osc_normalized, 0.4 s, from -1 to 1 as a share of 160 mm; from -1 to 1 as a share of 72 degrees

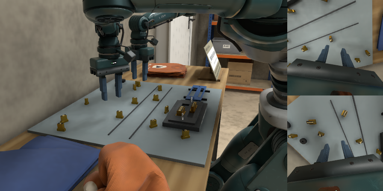R 464 -118 82, 0 0 -100, -98 22 0, 39. L 459 136 91, 1 0 -100, 54 84 0, 39. Base. Camera 101 795 355, 33 -88 -34, -94 -35 -1

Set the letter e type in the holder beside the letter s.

[0.110, -0.070, 0.000, 0.004, 0.001, -0.633, 0.29, 0.000, 0.000, 0.000, 0.000, 0.000, 0.000, 0.29, 0.000, 0.000, 0.000]
